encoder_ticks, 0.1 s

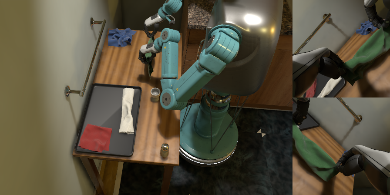R joints 89 38 -106 124 34 -70 86, 447 -93 149, 0 1 -100, 97 25 1, 0, tips 16 43 123, 21 56 125, 4 54 124. L joints 31 21 -51 132 0 -110 59, 397 101 149, 0 0 -100, -99 -11 0, 0, tips 16 -44 122, 21 -57 125, 4 -54 123. Torso joints 304. Base. Camera 83 983 1107, 20 -56 -81, -94 -34 0
3058,2478,843,3456,2432,1255,3027,0,16,43,123,21,56,125,4,54,124,2396,2289,1469,3553,2049,794,2720,0,16,-44,122,21,-57,125,4,-54,123,304,0,0,2048

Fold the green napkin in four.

3067,2484,846,3475,2443,1243,3029,0,17,57,117,20,43,120,4,50,122,2400,2280,1467,3569,2047,764,2720,0,17,-55,117,20,-46,120,4,-53,123,304,0,0,2048
